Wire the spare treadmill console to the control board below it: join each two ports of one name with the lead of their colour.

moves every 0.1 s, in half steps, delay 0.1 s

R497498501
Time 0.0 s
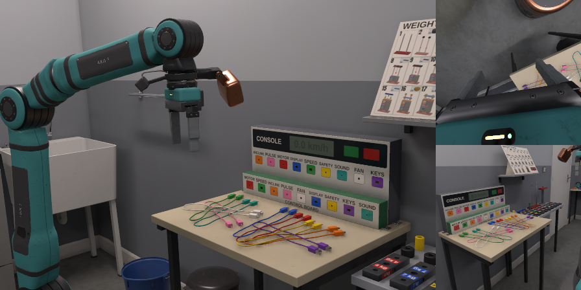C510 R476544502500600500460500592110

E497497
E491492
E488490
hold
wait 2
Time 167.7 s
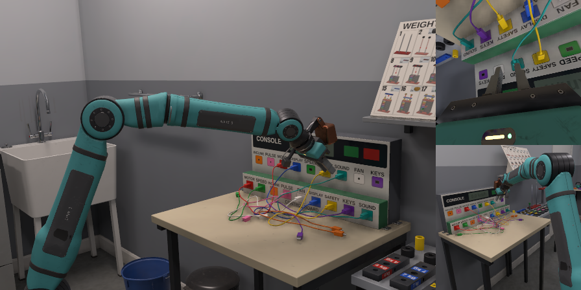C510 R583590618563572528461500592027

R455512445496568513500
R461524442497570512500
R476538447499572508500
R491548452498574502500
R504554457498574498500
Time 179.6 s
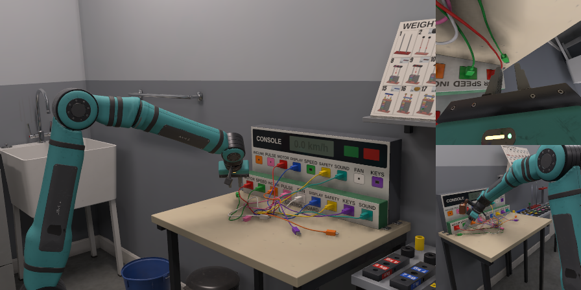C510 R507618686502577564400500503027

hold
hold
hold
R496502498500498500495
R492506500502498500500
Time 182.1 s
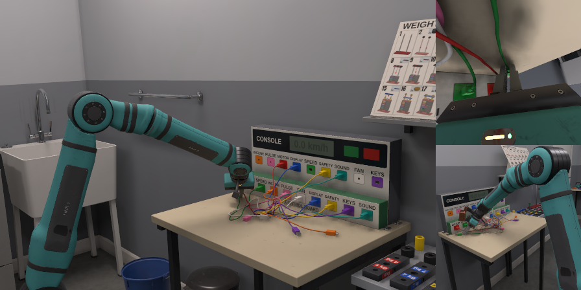C510 R511629689498574567400500497003

R500498498500500500497
hold
hold
R498498500
hold
R498498500500500500504
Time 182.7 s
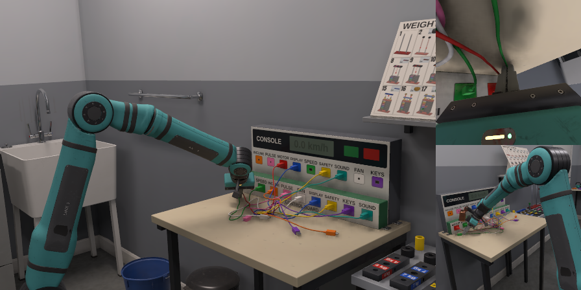C510 R511629689498574567400500497001

hold
R498498500500500500504
hold
hold
hold
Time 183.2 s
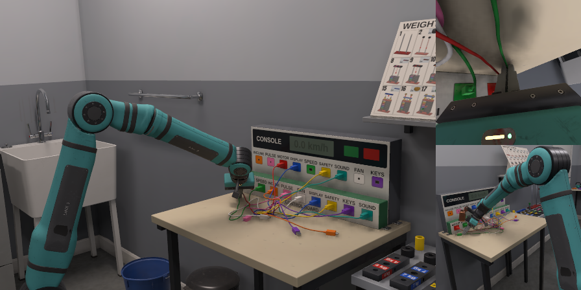C510 R511629689498574567400500497002

R494496496502504500500
R488496492504506500500
R478494485508512500500
R470492482510518498500
R464494478512520498500
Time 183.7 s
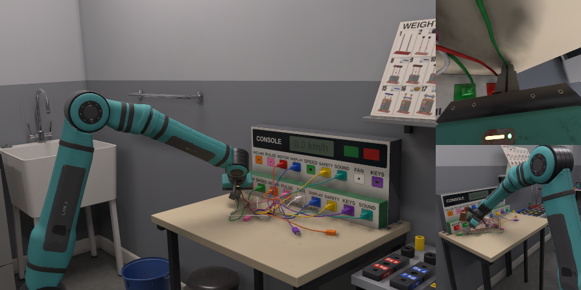C510 R509629688501572569400500501002

R461496477512520498500
R469500480510516499500
R477500486506512499500
R485500492
R494498497502504500524
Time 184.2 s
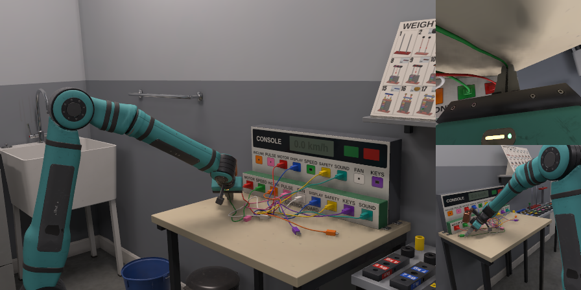C510 R502629684510567573401500513002

hold
hold
hold
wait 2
R502498502500496500500
R507498509500490500500
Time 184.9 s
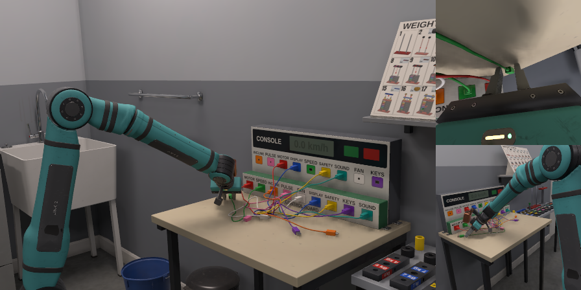C510 R502629684511567573401500515026

R507498521500480500500
R506498531500472500500
R501496536500474500500
R498496532
R496496524
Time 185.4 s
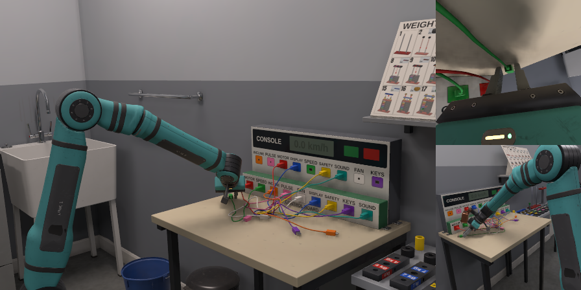C510 R503629688501567574400500501026

R496496514
hold
hold
R500498500500500500474
hold
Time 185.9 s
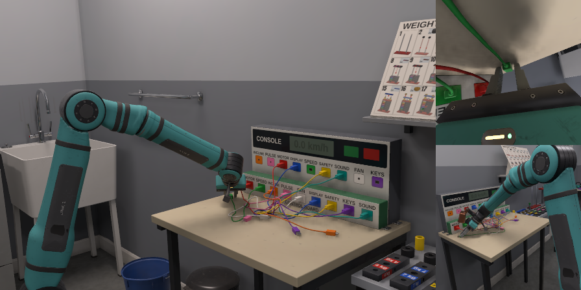C510 R503629692499567574400500498026

hold
hold
R498494500
R498482500
R498468500
R498456498
